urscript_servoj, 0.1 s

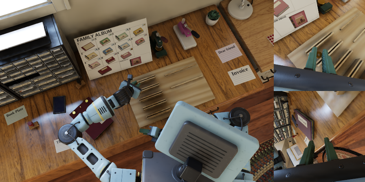R joints 121 9 -95 125 45 -50 -35, 344 170 123, 18 76 -62, -14 -61 -78, 26. L joints 115 59 -82 112 -117 53 33, 616 227 124, 62 -31 -71, -45 -89 -1, 14. Torso joints 304. Base. Camera 125 188 1435, 32 3 -95, 7 -100 0
servoj([2.1181, 0.1627, -1.6574, 2.1813, 0.7911, -0.8784, -0.6135]) # right
rq_move(195) # right
servoj([2.0068, 1.0222, -1.4303, 1.9587, -2.0396, 0.9311, 0.5819]) # left
rq_move(223) # left
set_torso([0.304])
set_base([0.000, 0.000, 0.0000])

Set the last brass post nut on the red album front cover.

servoj([2.1181, 0.1623, -1.6571, 2.1823, 0.7903, -0.8796, -0.6126]) # right
servoj([2.0071, 1.0227, -1.4301, 1.9602, -2.0401, 0.9318, 0.5828]) # left
rq_move(255) # left
set_base([-0.008, 0.034, 0.0154])
